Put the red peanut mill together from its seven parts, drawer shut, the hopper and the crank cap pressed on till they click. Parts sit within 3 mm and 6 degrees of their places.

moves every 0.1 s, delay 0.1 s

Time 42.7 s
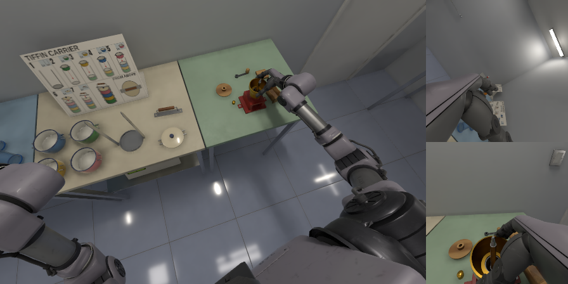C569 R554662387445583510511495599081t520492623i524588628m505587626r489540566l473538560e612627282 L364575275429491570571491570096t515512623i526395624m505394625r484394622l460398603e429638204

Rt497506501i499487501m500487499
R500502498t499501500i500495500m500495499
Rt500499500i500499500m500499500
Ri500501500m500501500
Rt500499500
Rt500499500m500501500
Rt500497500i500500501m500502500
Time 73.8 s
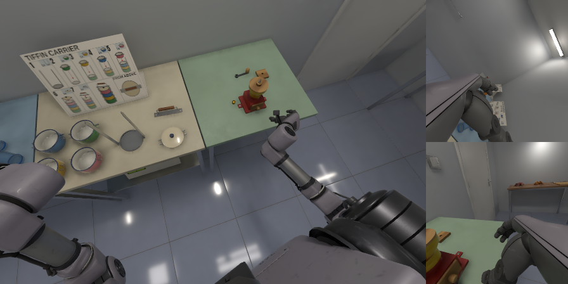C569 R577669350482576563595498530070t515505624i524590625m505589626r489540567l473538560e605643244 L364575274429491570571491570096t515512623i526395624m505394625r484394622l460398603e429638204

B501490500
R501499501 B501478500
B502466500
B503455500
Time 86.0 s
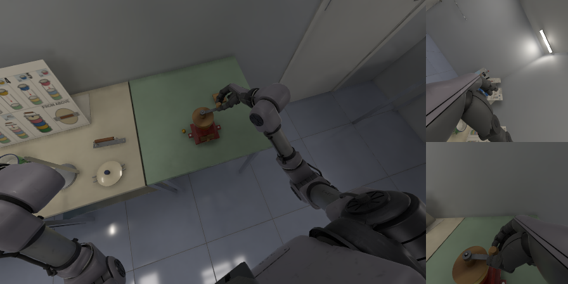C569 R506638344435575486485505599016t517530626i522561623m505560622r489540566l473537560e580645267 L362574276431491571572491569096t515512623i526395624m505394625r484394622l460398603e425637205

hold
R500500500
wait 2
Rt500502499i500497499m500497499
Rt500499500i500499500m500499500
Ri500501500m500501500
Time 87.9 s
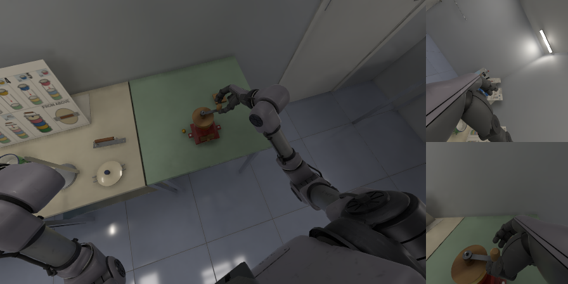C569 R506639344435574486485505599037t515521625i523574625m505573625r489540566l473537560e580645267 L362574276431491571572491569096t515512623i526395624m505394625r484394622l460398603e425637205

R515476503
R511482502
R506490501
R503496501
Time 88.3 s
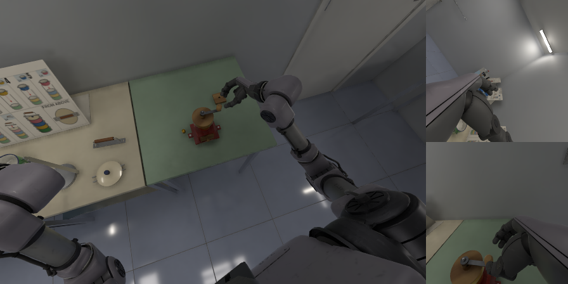C569 R512630345435575486485505599036t515521624i523572625m505572625r489540566l473537560e593639274 L362574276431491571572491569096t515512623i526395624m505394625r484394622l460398603e425637205

hold
hold
hold
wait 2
R500498500 L500498500
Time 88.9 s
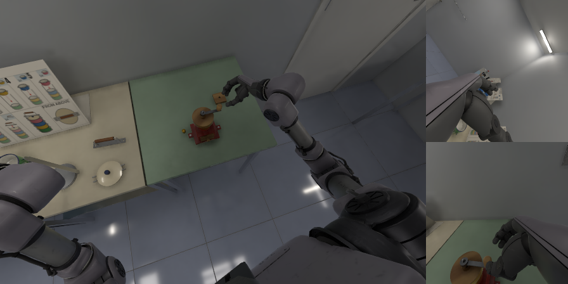C569 R512629345435575486485505599036t515521624i523572625m505572625r489540566l473537560e595637275 L362574276431491571572491569096t515512623i526395624m505394625r484394622l460398603e425637205

R500493500e500494500 L500493500e500494500
R500486500e500487500 L500487500e500487500
R500480500e500480500 L500480500e500480500
R500475500e500477502 L500475500e499477502
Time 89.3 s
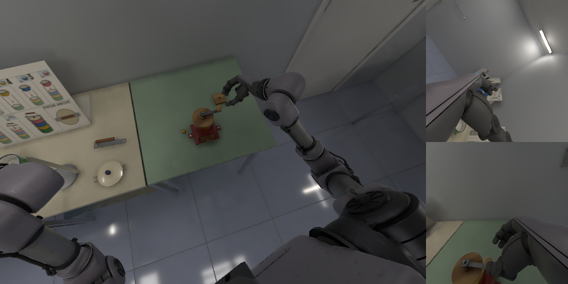C569 R509625346435574486484505599036t515521624i523572625m505572625r489540566l473537560e592634277 L359570276430491571571491569096t515512623i526395624m505394625r484394622l460398603e422633205

R500473500e501475503 L500473500e498475502
R500475500e501477502 L500476500e498477501
R500478500e500478501 L500477500e499478501
R500478500e500478500 L500477500e500478501
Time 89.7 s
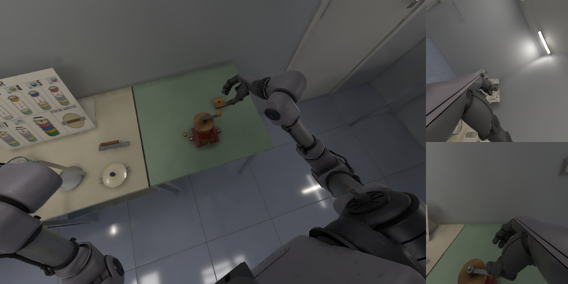C568 R514626344435574486485505599036t515521624i523572625m505572625r489540566l473537560e597636276 L364572275430491571572491569096t515512623i526395624m505394625r484394622l460398603e427635205

R500479501e500478499 L500478500e500478500
R500479500e500478499 L500479500e501479499
R500479500e500479499 L500479500e500479500
R500478500e500478500 L500478500e500478500
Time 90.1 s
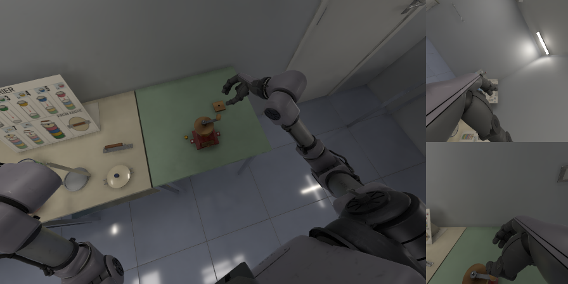C568 R512627346435574486485505599036t515521624i523572625m505572625r489540566l473537560e595636277 L362572277430491571572491569096t515512623i526395624m505394625r484394622l460398603e425636206

R500479500e501478500 L500479500e500479500
R500479500e501478499 L500479500e500479500
R500482500e500480498 L500482500e502480499
R500487500e499482495 L500487500e504483496
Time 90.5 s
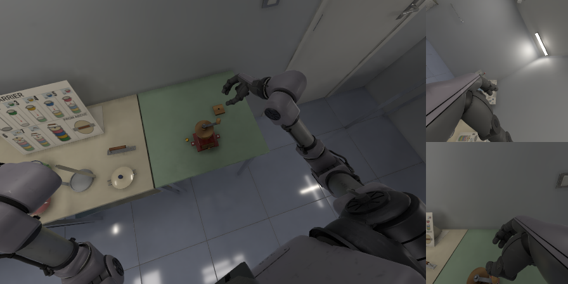C569 R512627346435574486485505599036t515521624i523572625m505572625r489540566l473537560e595636278 L362572278431491571572491569096t515512623i526395624m505394625r484394622l460398603e424635207

R500493500 L500493500
L500498500
hold
hold
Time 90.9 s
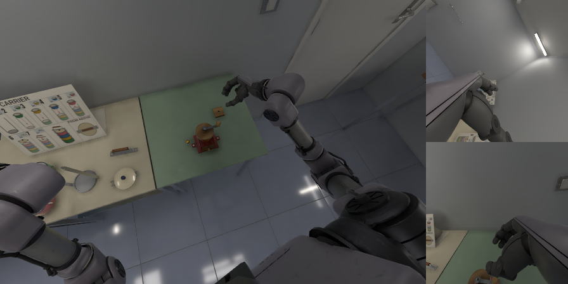C568 R514629351435575486485505599036t515521624i523572625m505572625r489540566l473537560e597637281 L364574282430491571572491569096t515512623i526395624m505394625r484394622l460398603e428636210

hold
hold
B499503506
B497510518
B495517533
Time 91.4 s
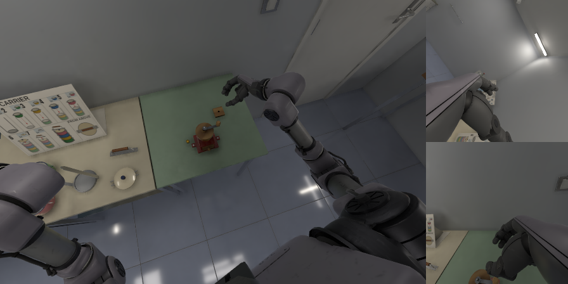C568 R514628351435575486485505599036t515521624i523572625m505572625r489540566l473537560e597636281 L364573281430491571572491569096t515512623i526395624m505394625r484394622l460398603e427636209

B492525547
B490531559
B488535567
R500500499 B487537574
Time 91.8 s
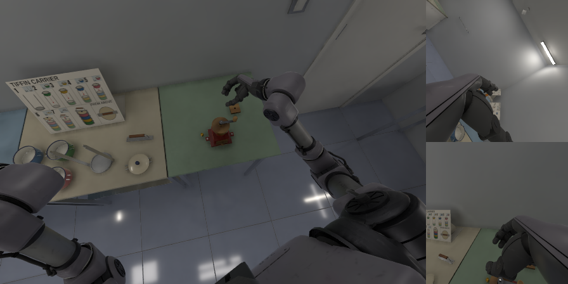C568 R509630344435575485483505598036t515521624i523572625m505572625r489540566l473537560e592638275 L359575272429491570571491570096t515512623i526395624m505394625r484394622l460398603e424638202

B487538576
B487538576
B487536572
B489532563
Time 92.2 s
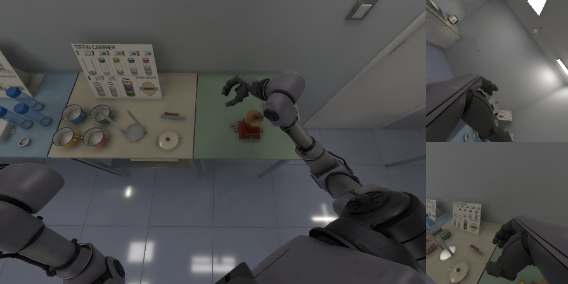C569 R510629342435575483481505598036t515521624i523572625m505572625r489540566l473537560e595638276 L362575267428491568569491572096t515512623i526395624m505394625r484394622l460398603e429637198

B491527554
B493520540
B496513525
B498506511
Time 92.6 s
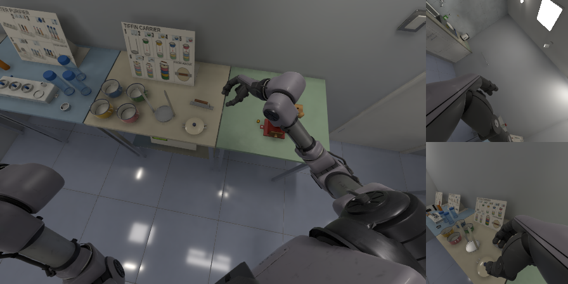C568 R509631347435574485484505598036t515521624i523572625m505572625r489540566l473537560e593639279 L359576276430491571571492570096t515512623i526395624m505394625r484394622l460398603e424639205

hold
hold
hold
hold
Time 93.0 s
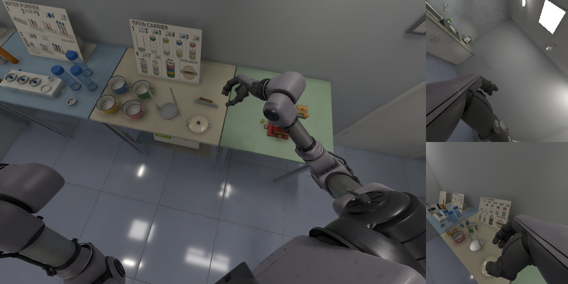C569 R512632342435575486485505599036t515521624i523572625m505572625r489540566l473537560e595640273 L362577273431491571572491569096t515512623i526395624m505394625r484394622l460398603e425640202

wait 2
Ri500502500m500499500
Rt500493501i501510502m500492496
Rt500481501i502521502m500478479
Rt500472500i503526500m500472459
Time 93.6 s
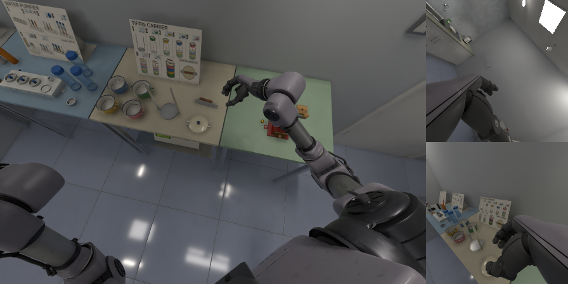C569 R512632342435574486485505599038t515520625i523575626m505570624r489540566l473537560e595640273 L362577273430491571572491569096t515512623i526395624m505394625r484394622l460398603e425640202

Rt500474497i502522497m500481459
Rt500484497
Rm500500488
Rm500500495
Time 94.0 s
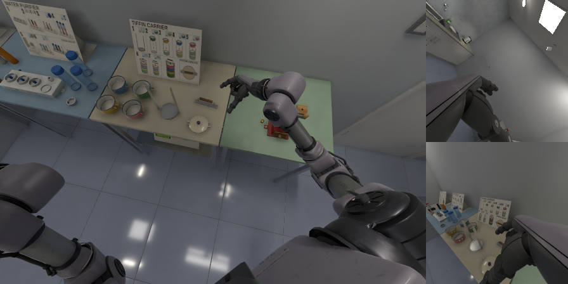C569 R512632342435574486485505599068t515490624i526603625m505543580r489540566l473537560e595640273 L362577273430491571572491569096t515512623i526395624m505394625r484394622l460398603e425640202

Ri500501500m500500497
hold
R503503503500502499500t500507501i499493501m500500499
R510511511500508497500t500510501i499489501
